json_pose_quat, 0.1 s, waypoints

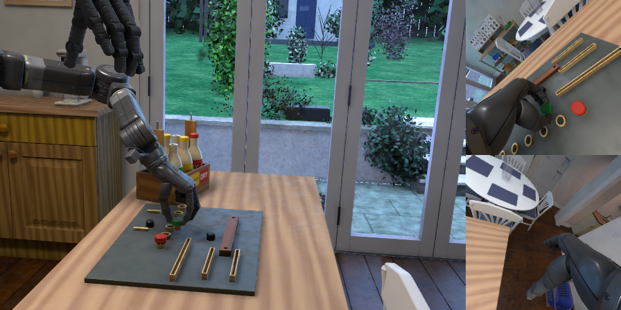R 596 -288 460, 0 0 -100, 94 -34 0, 96, tips 15 -12 123, 21 106 124, 4 106 125, -13 107 122, -28 104 102. L 544 208 64, 0 0 -100, -100 -8 0, 22, tips 15 -27 124, 24 -63 126, 7 -64 125, -10 -40 61, -21 -40 55. Base. Camera 898 -899 494, -19 96 -23, 98 21 4
{"right": {"position": [0.596, -0.288, 0.460], "rotation": [0.000, -0.819, -0.573, 0.001], "gripper": 0.096, "thumb": [0.015, -0.012, 0.123], "index": [0.021, 0.106, 0.124], "middle": [0.004, 0.106, 0.125], "ring": [-0.013, 0.107, 0.122], "little": [-0.028, 0.104, 0.102]}, "left": {"position": [0.544, 0.208, 0.064], "rotation": [0.001, 0.736, -0.677, 0.000], "gripper": 0.022, "thumb": [0.015, -0.027, 0.124], "index": [0.024, -0.063, 0.126], "middle": [0.007, -0.064, 0.125], "ring": [-0.010, -0.040, 0.061], "little": [-0.021, -0.040, 0.055]}, "base": [0.000, 0.000, 0.000]}

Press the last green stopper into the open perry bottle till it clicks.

{"right": {"position": [0.595, -0.288, 0.460], "rotation": [0.002, -0.819, -0.574, 0.001]}, "left": {"position": [0.528, 0.309, 0.121], "rotation": [0.001, 0.736, -0.677, 0.001], "gripper": 0.008, "thumb": [0.016, -0.040, 0.121], "index": [0.023, -0.054, 0.123], "middle": [0.006, -0.058, 0.123], "ring": [-0.010, -0.041, 0.057], "little": [-0.021, -0.041, 0.053]}, "base": [0.000, 0.000, -0.001]}
